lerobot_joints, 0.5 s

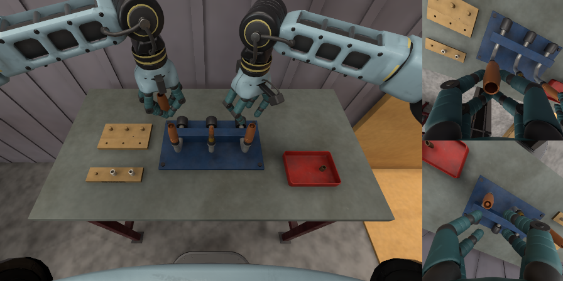R joints 90 31 -87 96 -89 94 126, 474 -88 234, -1 -1 -100, -50 87 0, 32, tips 19 -24 131, 19 24 131, -19 24 131, -19 -24 131. L joints 97 37 -89 102 -84 93 -2, 461 112 261, 0 -1 -100, 39 -92 1, 16, tips 19 15 130, 19 -17 130, -19 -5 128, -19 5 128. Torso joints 796. Base. Head 0 57. Camera 125 1 633, 55 0 -84, 0 -100 0
{"right_j1.pos": 90.4, "right_j2.pos": 30.6, "right_j3.pos": -86.6, "right_j4.pos": 96.1, "right_j5.pos": -89.3, "right_j6.pos": 93.9, "right_j7.pos": 125.6, "right_grip.pos": 28, "right_thumb_x.pos": 18.8, "right_thumb_y.pos": -23.9, "right_thumb_z.pos": 130.7, "right_index_x.pos": 18.6, "right_index_y.pos": 24.1, "right_index_z.pos": 130.9, "right_middle_x.pos": -18.6, "right_middle_y.pos": 23.8, "right_middle_z.pos": 130.8, "right_ring_x.pos": -18.6, "right_ring_y.pos": -24.1, "right_ring_z.pos": 131.0, "left_j1.pos": 96.6, "left_j2.pos": 36.8, "left_j3.pos": -89.3, "left_j4.pos": 101.9, "left_j5.pos": -83.8, "left_j6.pos": 92.9, "left_j7.pos": -1.8, "left_grip.pos": 14, "left_thumb_x.pos": 18.8, "left_thumb_y.pos": 15.4, "left_thumb_z.pos": 129.6, "left_index_x.pos": 18.6, "left_index_y.pos": -16.6, "left_index_z.pos": 130.5, "left_middle_x.pos": -18.6, "left_middle_y.pos": -4.6, "left_middle_z.pos": 127.7, "left_ring_x.pos": -18.6, "left_ring_y.pos": 4.7, "left_ring_z.pos": 127.6, "t1.pos": 796.1, "forward.pos": 0.0, "left.pos": 0.0, "turn_left.pos": 0.0, "pan.pos": 0.2, "tilt.pos": 56.7}

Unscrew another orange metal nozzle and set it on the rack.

{"right_j1.pos": 89.0, "right_j2.pos": 13.1, "right_j3.pos": -87.9, "right_j4.pos": 84.1, "right_j5.pos": -91.2, "right_j6.pos": 91.8, "right_j7.pos": 131.0, "right_grip.pos": 28, "right_thumb_x.pos": 18.9, "right_thumb_y.pos": -23.7, "right_thumb_z.pos": 130.7, "right_index_x.pos": 18.6, "right_index_y.pos": 24.1, "right_index_z.pos": 130.9, "right_middle_x.pos": -18.6, "right_middle_y.pos": 23.5, "right_middle_z.pos": 130.7, "right_ring_x.pos": -18.6, "right_ring_y.pos": -23.3, "right_ring_z.pos": 130.4, "left_j1.pos": 88.6, "left_j2.pos": 46.1, "left_j3.pos": -93.3, "left_j4.pos": 93.4, "left_j5.pos": -91.2, "left_j6.pos": 85.7, "left_j7.pos": -19.7, "left_grip.pos": 1, "left_thumb_x.pos": 18.7, "left_thumb_y.pos": -13.6, "left_thumb_z.pos": 113.6, "left_index_x.pos": 18.6, "left_index_y.pos": 26.7, "left_index_z.pos": 99.2, "left_middle_x.pos": -18.6, "left_middle_y.pos": 29.0, "left_middle_z.pos": 98.9, "left_ring_x.pos": -18.6, "left_ring_y.pos": -29.0, "left_ring_z.pos": 98.9, "t1.pos": 796.1, "forward.pos": 0.0, "left.pos": 0.0, "turn_left.pos": 0.0, "pan.pos": 0.2, "tilt.pos": 56.7}
